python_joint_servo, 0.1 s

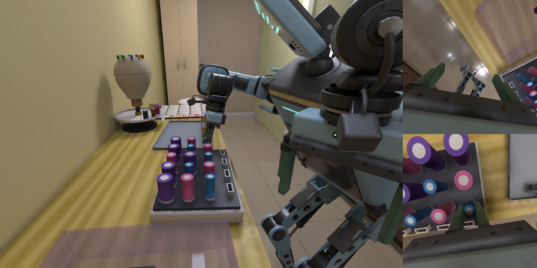R joints 137 44 -93 130 -90 90 -82, 425 -164 104, 20 -4 -98, -21 -98 0, 24. L joints 18 125 32 119 126 -85 70, 402 331 219, 1 0 -100, 47 -88 0, 110. Torso joints 314. Base. Camera 619 498 414, -23 -90 -38, -97 26 -2
right.servo_j([2.392, 0.760, -1.624, 2.266, -1.564, 1.576, -1.426])
right.gripper.move(0.024)
left.servo_j([0.319, 2.182, 0.554, 2.072, 2.191, -1.477, 1.217])
left.gripper.move(0.110)
torso.move(0.314)
base.move(0.000, 0.000, 0.000)

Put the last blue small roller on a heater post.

right.servo_j([2.382, 0.763, -1.629, 2.264, -1.570, 1.568, -1.432])
right.gripper.move(0.021)
left.servo_j([0.318, 2.184, 0.556, 2.068, 2.193, -1.478, 1.215])
